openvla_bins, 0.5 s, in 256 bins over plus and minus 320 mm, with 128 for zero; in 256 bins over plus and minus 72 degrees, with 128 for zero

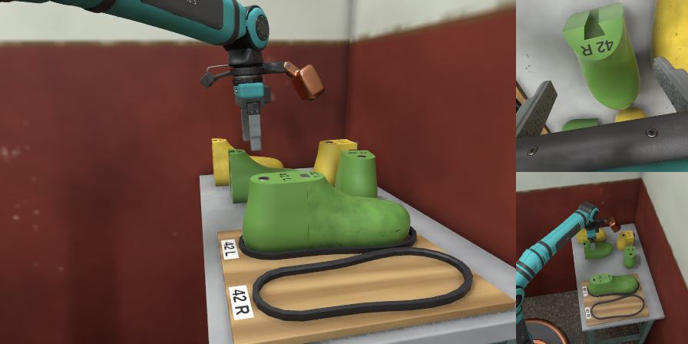R -15 -71 732, 6 96 28, -18 -27 95, 104. Camera 269, -2 -96 -28

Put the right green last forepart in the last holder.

131 135 131 128 128 128 240
